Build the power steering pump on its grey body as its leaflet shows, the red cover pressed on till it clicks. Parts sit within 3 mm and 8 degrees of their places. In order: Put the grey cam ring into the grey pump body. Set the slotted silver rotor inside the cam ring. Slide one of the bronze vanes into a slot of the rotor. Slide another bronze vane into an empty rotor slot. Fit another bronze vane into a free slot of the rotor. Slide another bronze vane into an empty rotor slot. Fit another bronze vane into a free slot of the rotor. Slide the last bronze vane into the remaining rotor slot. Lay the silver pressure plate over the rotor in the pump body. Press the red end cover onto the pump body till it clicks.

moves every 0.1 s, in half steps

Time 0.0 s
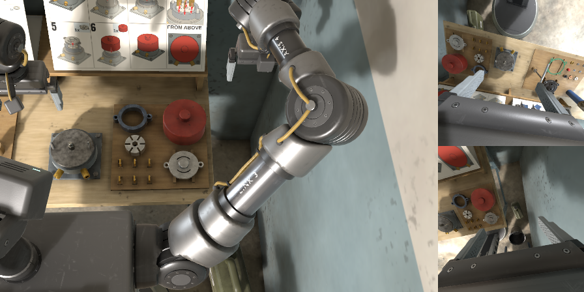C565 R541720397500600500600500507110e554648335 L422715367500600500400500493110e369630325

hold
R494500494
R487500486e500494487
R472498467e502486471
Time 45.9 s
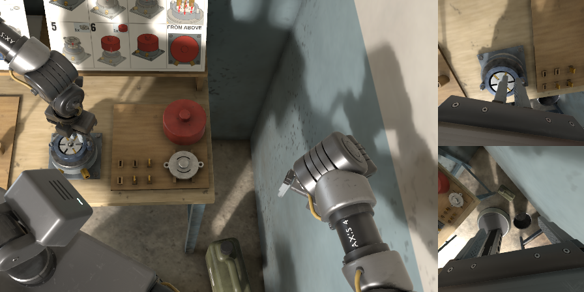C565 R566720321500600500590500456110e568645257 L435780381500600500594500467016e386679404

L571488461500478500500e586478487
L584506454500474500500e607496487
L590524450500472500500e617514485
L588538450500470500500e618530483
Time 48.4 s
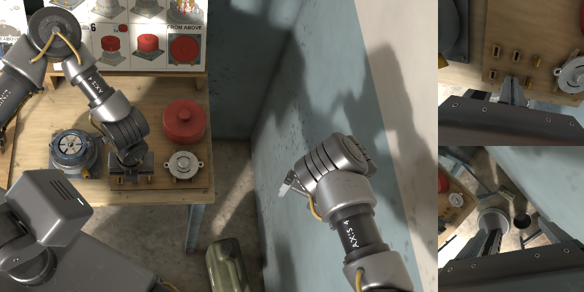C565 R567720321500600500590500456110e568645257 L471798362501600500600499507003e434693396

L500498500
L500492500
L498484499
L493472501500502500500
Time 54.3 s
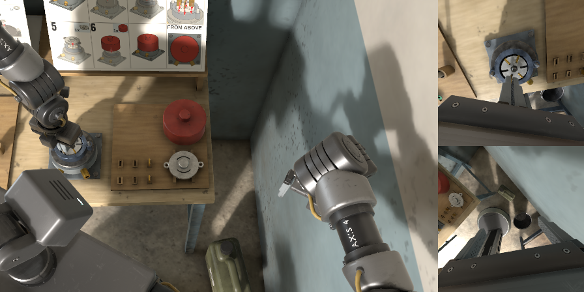C565 R566720321500600500590500456110e568645257 L426781374500600498593500463002e396659392

L500504500
L500508500
L500512500501500498500
L500516500e501522514
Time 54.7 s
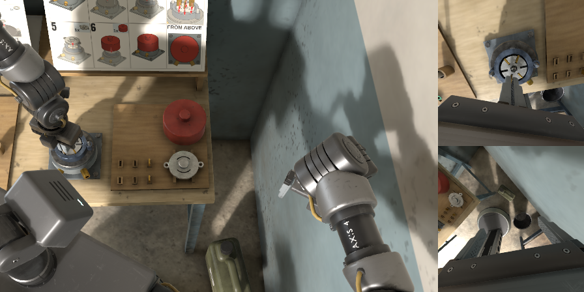C565 R566720321500600500590500456110e568645257 L426781374500600499593500463003e397659392

L500522500e501528519
L501500503500500500500e500500500
L500486504e498482487
hold
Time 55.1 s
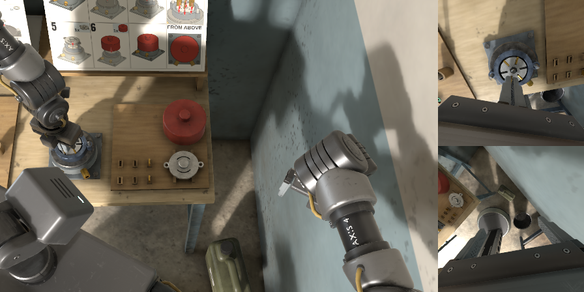C565 R567720321500600500590500456110e568645257 L426782374500600499593500462002e396660393

hold
hold
hold
hold
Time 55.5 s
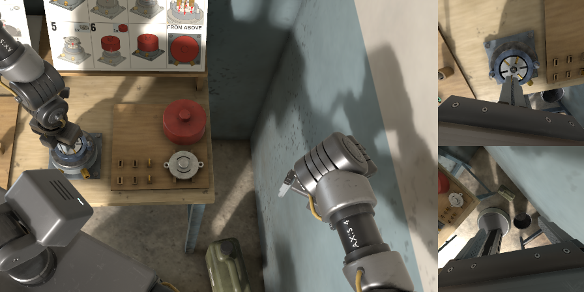C565 R567720321500600500590500456110e568645257 L426782374500600500593500462002e396660392

L500500500500494500500
L500502500500484500500
L500506500500486500500
L498510499e498516512
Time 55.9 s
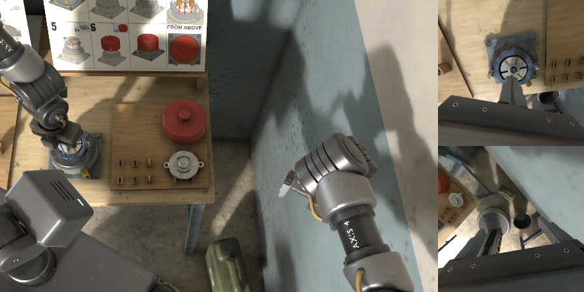C565 R567720321500600500590500456110e568645257 L426782374500600500595499469002e396660393

L497514501e495524518
L497516501e495526518
L497514501e494524515
L497510501500498500511e492522514
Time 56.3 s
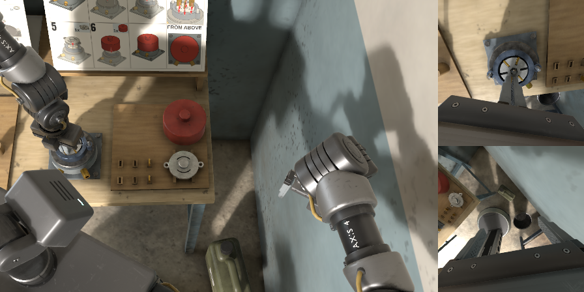C565 R567720321500600500590500456110e568645257 L426784374501600500595499469002e395665396

Le494514511
hold
hold
hold
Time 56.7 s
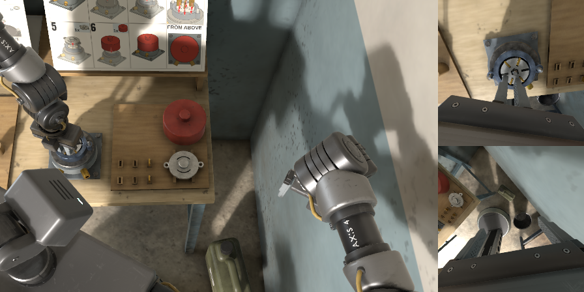C565 R566720321500600500590500456110e568645257 L426785374501600499595499470013e394666397

hold
L500500500
L500498500
L502490501e504484488
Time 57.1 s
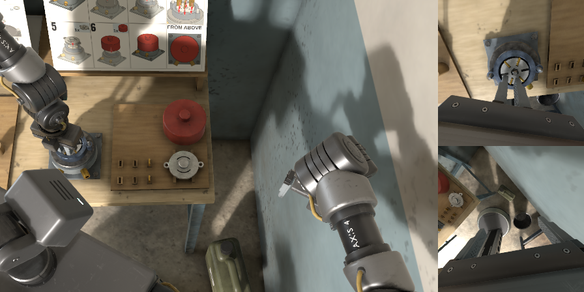C565 R566720321500600500590500456110e568645257 L426785374500600500595499470013e394666397

L509482500500498500500
L528472499500494500500e507484488
L553472499500490500503e514502499
L580482502499486502500e537524511
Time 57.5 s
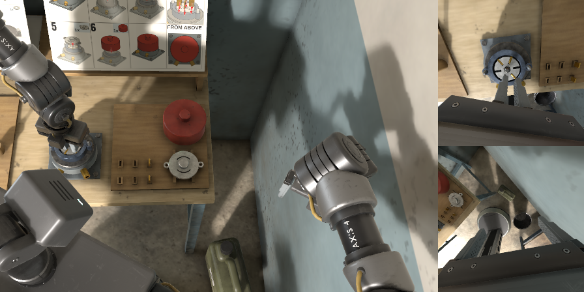C565 R566720321500600500590500456110e568645257 L432779374501600500597499474013e396663395

L601498502499482502500e562542515
L610514502500478500500e585544507
L606528500500478500500
L605538499501480498500
